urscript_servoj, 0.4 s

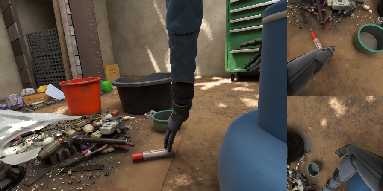R joints 11 -2 -11 108 22 -74 92, 484 -53 343, 11 91 -41, 24 -42 -88, 96, tips 17 -13 122, 29 106 123, 6 107 125, -18 107 121. L joints 7 17 -19 62 4 -19 118, 348 271 92, 32 -61 -72, -10 -78 62, 26, tips 58 -103 74, 33 -140 100, 6 -152 102, -22 -143 98. Torso joints 13. Camera -244 457 398, 97 -5 -24, -7 -99 -10
servoj([0.1859, -0.0290, -0.1842, 1.8835, 0.3789, -1.2831, 1.6079]) # right
rq_move(0) # right
set_thumb([0.017, -0.013, 0.122]) # right
set_index([0.029, 0.106, 0.123]) # right
set_middle([0.006, 0.107, 0.125]) # right
set_ring([-0.018, 0.107, 0.121]) # right
servoj([0.1136, 0.2911, -0.3252, 1.0756, 0.0782, -0.3290, 2.0560]) # left
rq_move(185) # left
set_thumb([0.058, -0.103, 0.074]) # left
set_index([0.033, -0.140, 0.100]) # left
set_middle([0.006, -0.152, 0.102]) # left
set_ring([-0.022, -0.143, 0.098]) # left
set_torso([0.013])

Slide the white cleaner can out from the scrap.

set_index([0.029, 0.106, 0.124]) # right
servoj([0.0933, 0.2314, -0.2563, 1.0684, 0.1000, -0.2980, 2.1026]) # left
rq_move(184) # left
set_index([0.034, -0.142, 0.097]) # left
set_middle([0.006, -0.154, 0.101]) # left
set_ring([-0.022, -0.144, 0.097]) # left
